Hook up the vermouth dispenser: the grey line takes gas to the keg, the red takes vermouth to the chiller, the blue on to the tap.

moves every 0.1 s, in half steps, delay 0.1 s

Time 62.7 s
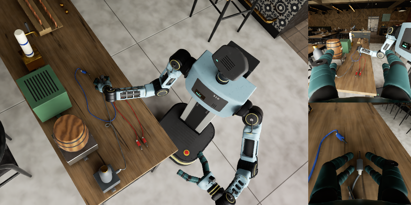C565 R456911467464560572590500544026t519479631i519521631m481521631r481479631e550879445 L575816317434507575575502566112t519566631i519434631m481434631r481566631e660851321

hold
R501500503
Rt500505500i500495500m500495500r500505500
hold
Rt500505500i500495500m500495500r500505500
Rt500505500i500495500m500494500r500505500
Rt500505500i500495500m500494500r500505500
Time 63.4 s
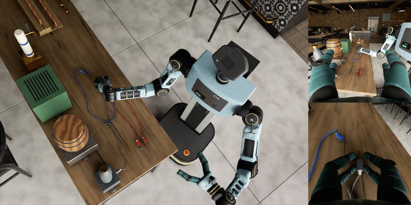C565 R456911467464560572590500544016t519484631i519516631m481517631r481484631e550879445 L575816317434507575575502566112t519566631i519434631m481434631r481566631e660851321

Rt500505500i500495500m500494500r500505500
Rt500505500i500495500m500499499r500500499
Rt500505500i500495500r500500499
Rt500505500i500495500
R502502501t500505500i500495500
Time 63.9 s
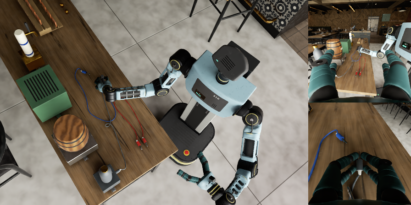C565 R456911467464560572590500545001t519492631i519509631m481516631r481484631e550879445 L575816317434507575575502566112t519566631i519434631m481434631r481566631e660851321

Rt500503499i500495498m500493498r500506498
Rt500511493i500481489m500478490r500521491
Rt500506496i500488494m500486495r500513495
Rt500500499i500498498m500495498r500504499
hold
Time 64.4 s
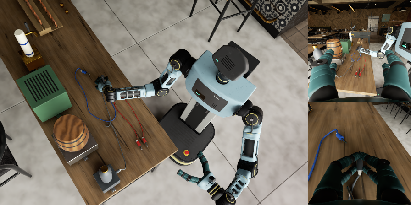C565 R456911467464560572590500545000t519494630i519506630m481514631r481486631e550879445 L575816317434507575575502566112t519566631i519434631m481434631r481566631e660851321

hold
Ri500498499
hold
R498498499t500496501i500504501m500496500r500504500
R489484491m500495500r500505500
R480466478t500497501i500503501m500494500r500506500
R481442455m500492499r500507499
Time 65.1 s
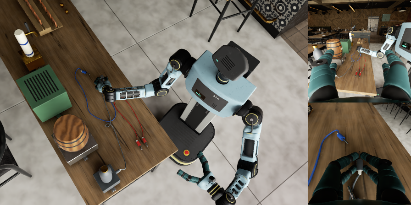C565 R455910466464560572590500545003t519490631i519509631m481515632r481485632e550879445 L575816317434507575575502566112t519566631i519434631m481434631r481566631e660851321

R491428433500496500500r500508498
R509432422500482500500m500491498r500509498e506496476
R523448426500468500500m500490497e535508494
R530466437500458500500r500510497e553516511
R532478447500454500500m500489496r500511496
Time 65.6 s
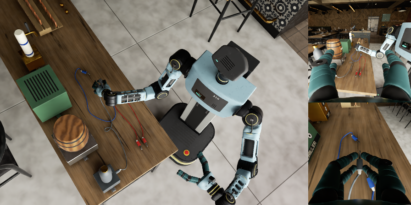C565 R454897453458560568585500552005t519490631i519510631m481514633r481486633e549877440 L575816317434507575575502566112t519566631i519434631m481434631r481566631e660851321

R531486453500454500500r500512496
R530490455500454500500m500488495r500513495
R530492455500454500500m500487495
R529492452500454500500m500487494r500514494
R530494450500454500500m500486494e541506537
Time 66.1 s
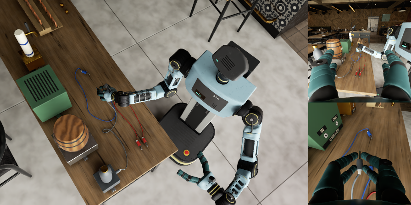C565 R461893439435560547559500581004t519490631i519510631m481514633r481486633e562881445 L575816317434507575575502566112t519566631i519434631m481434631r481566631e660851321

R531496448500454500500m500486493r500515493e538504539
R531496448500454500500m500485493r500515493e532502541
R529498448500454500500m500484493r500516493e529500539
R528498445500454500500m500483493r500516493e523500538
R527500444498454499500m500483492r500517492e517500539
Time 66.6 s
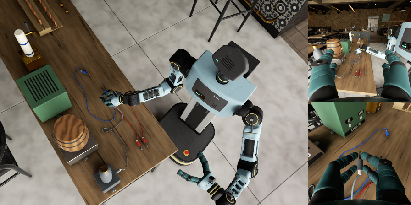C565 R467892426423560522527499596004t519490631i519510631m481514632r481487632e571882453 L575816317434507575575502566112t519566631i519434631m481434631r481566631e660851321

R526500441498454499500m500482492e511498538
R525502443498454499500m500481492r500518492e504498539
R523502442500454500500e497496539
R520504443500454500500m500480491r500519491
R519504442498452499500
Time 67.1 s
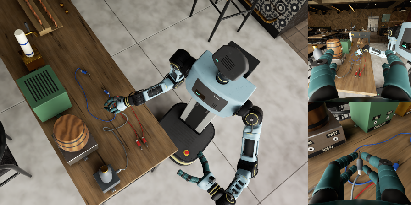C565 R472893412420560494492499600004t519490631i519510631m481514632r481487632e573881461 L575816317434507575575502566112t519566631i519434631m481434631r481566631e660851321

R517506441498452499500m500479491r500520491
R513506439498452499500m500478490r500520490
R512508438498454499500r500521490e455494532
R508512427498454499500m500477490
R504516415498458499500m500477489r500522489
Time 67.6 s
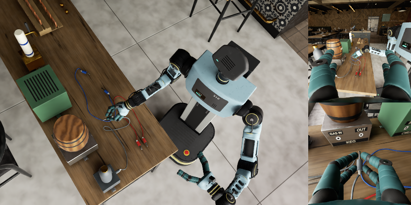C565 R476894398427560467458500591004t519490631i519510631m481514632r481487632e568880469 L575816317434507575575502566112t519566631i519434631m481434631r481566631e660851321

R495520410500470500500m500476489
R486524417500482500500m500476488r500523489
R480524437m500475488r500523488
R479520459r500524488
R486512481m500474487
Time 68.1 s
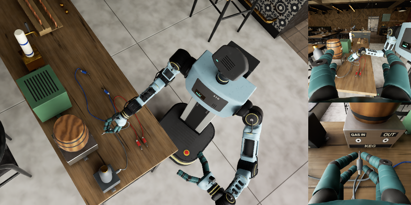C565 R474899379434560454442499582004t519490631i519510631m481514632r481487632e558881463 L575816317434507575575502566112t519566631i519434631m481434631r481566631e660851321

hold
Rm500473486r500525487
hold
Rm500472486r500526487
R500500500m500471485r500526486
R493500496r500527486e487498495
R485498490501502498500e480498487
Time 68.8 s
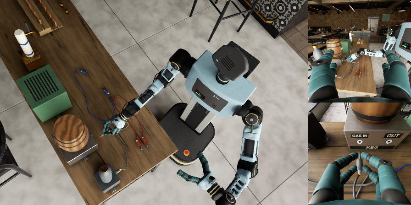C565 R472900378435560454442500582004t519490631i519510631m481513632r481487632e557881461 L575816317434507575575502566112t519566631i519434631m481434631r481566631e660851321

R479498488m500470484r500528485
R478498486502502497500
R479498488m500469483r500529484
R482496488
R483498489501500498500r500530484
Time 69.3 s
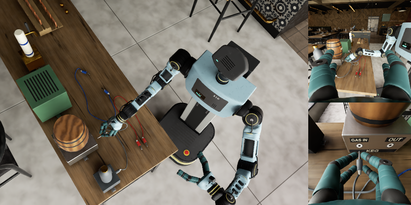C565 R468900375435562456443500582004t519490631i519510631m481513632r481487632e552880457 L575816317434507575575502566112t519566631i519434631m481434631r481566631e660851321

R483498489m500468482
R484500491r500530483
R486498492m500467481r500531483
R490498494r500531482
R490498494r500532482
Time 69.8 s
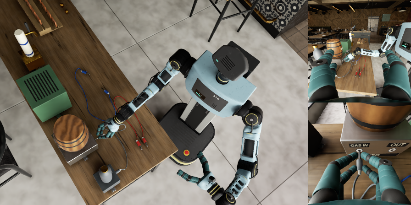C565 R464901372436563456443500582004t519490631i519510631m481513632r481487632e549879454 L575816317434507575575502566112t519566631i519434631m481434631r481566631e660851321

Rm500466480
Rr500533481
Rm500465479
hold
Rr500534480
Rm500464478
R498498499r500535479
R493498496
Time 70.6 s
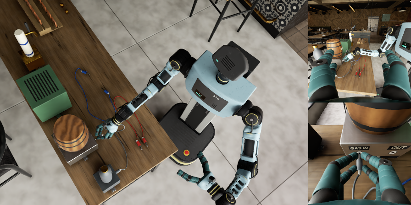C565 R463900371436562456443500582004t519490631i519510631m481513632r481487632e548879453 L575816317434507575575502566112t519566631i519434631m481434631r481566631e660851321

R492498493m500463477r500536478
R490500494
R488500493
R486500492499500502500m500463476r500537477
R488500493494500506500
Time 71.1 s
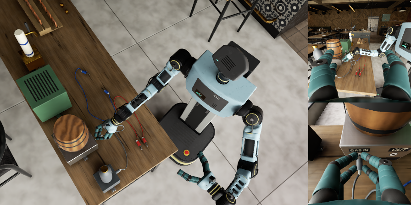C565 R461900370436563456443500582004t519490631i519510631m481513632r481487632e547878451 L575816317434507575575502566112t519566631i519434631m481434631r481566631e660851321

R491500495491500513500
R491500495484500521500
R491500495481500526500
R491502495478500531500
R491502495475502532500r500537476
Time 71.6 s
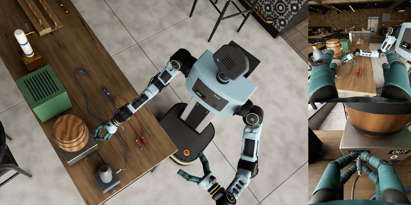C565 R460900370430553452443500582004t519490631i519510631m481513632r481487632e550879452 L576816317434507575575502566112t519566631i519434631m481434631r481566631e660851321

R493500496474500534500m500463475
R493502496475500532500
R491502495481500526500
R491500495488500518500
hold
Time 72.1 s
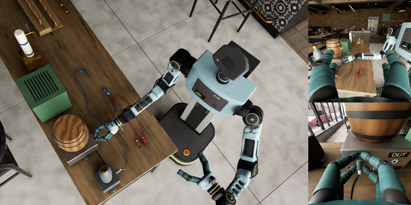C565 R459900369421528445443500582004t518490631i519510631m481513632r481487632e559881451 L575816317434507575575502566112t519566631i519434631m481434631r481566631e660851321

hold
hold
R490498494496500503500r500537476
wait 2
R495498497
R500498500r500537475
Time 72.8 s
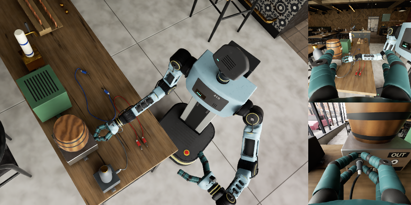C565 R459900369420524445443500582004t518490631i519510631m481513632r481487632e560881450 L576816317434507575575502566112t519566631i519434631m481434631r481566631e660851321

R503498504
R506498506
R506498506
Rt500505500i500495500m500478489r500522489
Rm500493497r500508497
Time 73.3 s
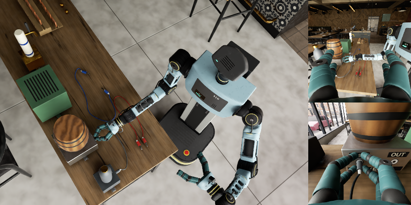C565 R460900369420523445443500582004t518490631i519510631m481513632r481487632e562881450 L575816317434507575575502566112t519566631i519434631m481434631r481566631e660851321

R503498502t500505500i500495500m500497499r500503499
Rt500503498i500495497m500491497r500509497
R502498501t500507495i500489493m500484493r500516493
Rt500501497i500495496m500489495r500511495
Rt500492500i500506500m500499498r500501498
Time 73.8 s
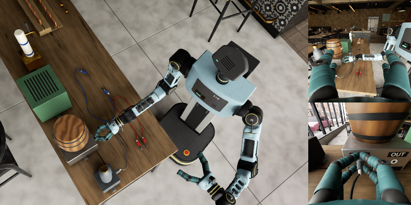C565 R460900369420522445443501582000t518494630i519506630m481514632r481486632e562881450 L575816317434507575575502566112t519566631i519434631m481434631r481566631e660851321

R501498503t500486501i500514501m500506499r500493499
Rt500487501i500515501m500507499r500492499
Ri500511501m500507500r500493500
Rm500503500r500497500
hold
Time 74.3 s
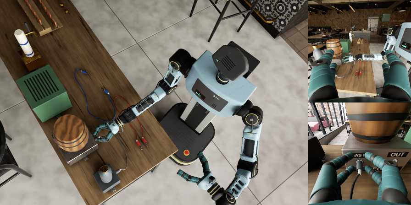C565 R460900369420522445443501582024t518480631i519520631m481521631r481479631e562881450 L575816317434507575575502566112t519566631i519434631m481434631r481566631e660851321

hold
hold
R510480506e499500513
R523458508e503502527
R543436505501494498500e502502542
R557428497503488499500e493500553
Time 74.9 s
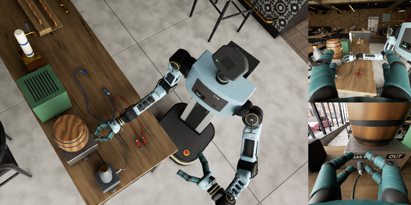C565 R462896370420522445443501582026t518479631i519521631m481522631r481479631e562881452 L575816317434507575575502566112t519566631i519434631m481434631r481566631e660851321

R560438490505474496500e463492571
R553460486506464494500e430480585
R546478487508456490500e403466593
R540488490509454491500e392452589
R539494492511454492500e387438579
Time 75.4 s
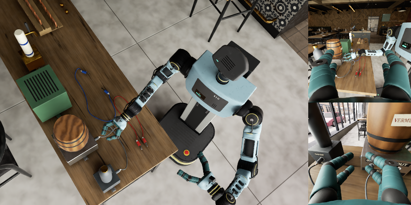C565 R474885367435528429426500568026t518479631i519521631m481521631r481479631e554879468 L575816317434507575575502566112t519566631i519434631m481434631r481566631e660851321

R539496492511454492500
R541498493511454492500
R542500494513454493500
R546502496513454493500
R548504497512454495500
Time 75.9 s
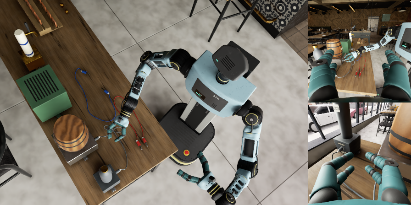C565 R484885364464538415408500539026t518479631i519521631m481521631r481479631e532864483 L575816317434507575575502566112t519566631i519434631m481434631r481566631e660851321

R547506498514452496500
R546506503513454498500
R544508508513456498500
R543510510514456499500
R545510509513456501500
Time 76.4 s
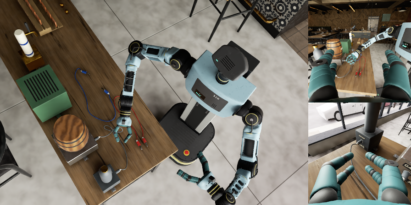C565 R496888363495547412400500506026t518479631i519521631m481521631r481479631e513842484 L575816317434507575575502566112t519566631i519434631m481434631r481566631e660851321

R549508507513454501500
R552510506511454501500
R550512505511454501500
R551518507511454504500
R550520509511456504500
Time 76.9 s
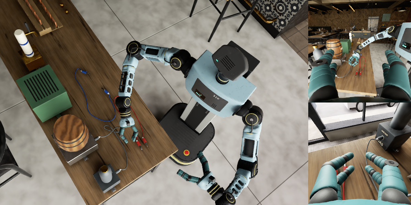C565 R507891365523555420404500472026t518479631i519521631m481521631r481479631e510838481 L575816317434507575575502566112t519566631i519434631m481434631r481566631e660851321

R551528512511460504500
R548534513507468504500
R537538511505478503500
R525536509
R513524505
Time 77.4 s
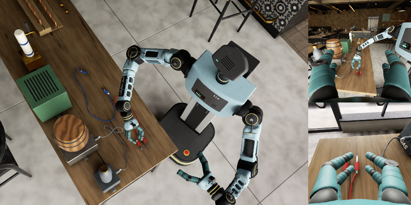C565 R517898367540561432414500449026t518479631i519521631m481521631r481479631e510843477 L575816317434507575575502566112t519566631i519434631m481434631r481566631e660851321

hold
hold
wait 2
R506512497
R514526492500502500500
R516540493
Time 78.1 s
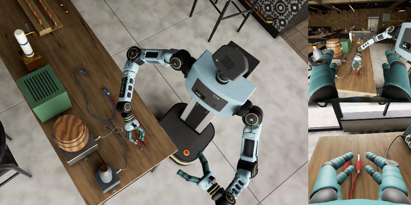C565 R518901367541561432414500448026t518479631i519521631m481521631r481479631e511845476 L575816317434507575575502566112t519566631i519434631m481434631r481566631e660851321

R509544496
R504540500
R502530501
R502518501
hold
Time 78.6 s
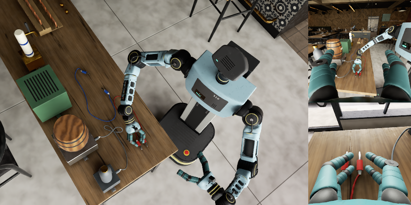C565 R520910366541561432414500449026t518479631i519521631m481521631r481479631e513850474 L575816317434507575575502566112t519566631i519434631m481434631r481566631e660851321

hold
R502500501502500501500
hold
hold
hold
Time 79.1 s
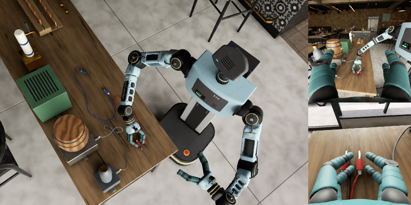C565 R520911366540561432414500449026t518479631i519521631m481521631r481479631e513850473 L575816317434507575575502566112t519566631i519434631m481434631r481566631e660851321

hold
R501498503t500504500i500495500m500496500r500505500
hold
Rt500504500i500495500m500496500
Rt500504500i500495500m500496500r500505500
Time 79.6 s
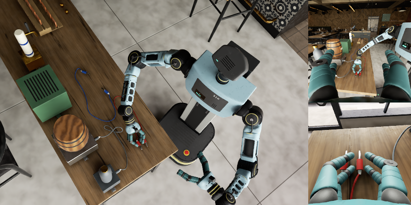C565 R520911366540562432414500449020t518482631i519518631m481519631r481481631e513850474 L575816317434507575575502566112t519566631i519434631m481434631r481566631e660851321

Rt500504500i500495500m500496500r500504500
Rt500504500i500495500m500496500r500504500
Rt500504500i500495500m500501500r500499500
Rt500504500i500495500m500501500r500499500
Rt500504500i500495500
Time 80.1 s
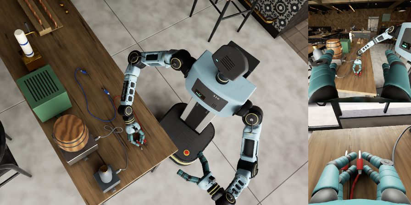C565 R520911366540561432414500449008t518487631i519512631m481516631r481485631e513850474 L575816317434507575575502566112t519566631i519434631m481434631r481566631e660851321

Rt500504500i500495500
Rt500504500i500495500
Rt500504500
Rt500502499i500495498m500495498r500506498
Rt500505497i500490495m500489496r500511496
Rt500503500i500498499m500495500r500502500
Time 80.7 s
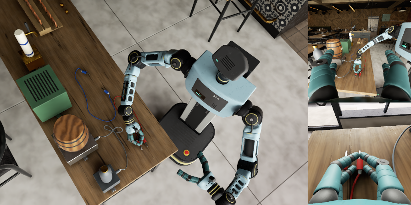C565 R520911366540561432414500449000t518493631i519506632m481516631r481485631e513850474 L575816317434507575575502566112t519566631i519434631m481434631r481566631e660851321

Rt500503499i500495498m500497499r500503499
Ri500494498m500496499r500504499
Rt500503498
hold
hold
R497478501t500502499i500496498
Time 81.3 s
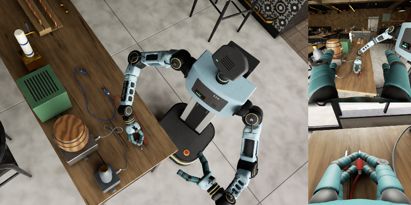C565 R520911366540561432414500449000t518493631i519505631m481515631r481486631e513850474 L575816317434507575575502566112t519566631i519434631m481434631r481566631e660851321

R490456501500502500500t500500499i500500498m500496499r500504499
R465434506500508500500t500497500i500504499m500495500r500504500
R444428510500514500500t500497500i500506500
R433438513498526499500m500494500r500505500
R437454515498536499500i500502500m500494499r500506499
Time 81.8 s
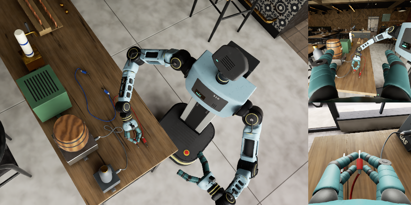C565 R513900367536562430411500454003t518490631i519509631m481515632r481485632e511845476 L575816317434507575575502566112t519566631i519434631m481434631r481566631e660851321

R444470519500542500500m500493498r500507498
R448478519500544500500m500492498r500508498
R449484522499546502500r500509497
R449488522499546502500m500491497
R449490527499544502500m500490496r500510496
